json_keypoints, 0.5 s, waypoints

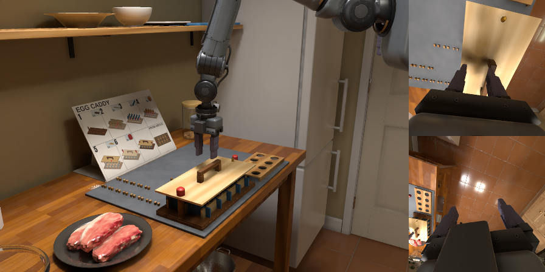R 390 -29 443, 0 0 -100, 0 -100 0, 94. L 57 660 151, 0 1 -100, -49 -87 0, 46. Base. Camera -1044 595 559, 95 6 -30, 6 -100 -1
{"right": {"points": [390.3, -29.1, 562.6, 390.2, 27.7, 442.5, 390.2, -86.3, 442.7]}, "left": {"points": [57.0, 659.3, 270.6, 40.6, 631.5, 150.4, 73.0, 688.6, 150.7]}, "base": [0.0, 0.0, 0.000]}

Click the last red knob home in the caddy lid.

{"right": {"points": [390.3, -29.2, 562.9, 390.3, 27.8, 442.9, 390.3, -86.2, 442.9]}, "left": {"points": [245.0, 595.1, 264.7, 228.6, 567.2, 144.6, 261.1, 624.3, 144.8]}, "base": [0.1, 0.1, 0.000]}
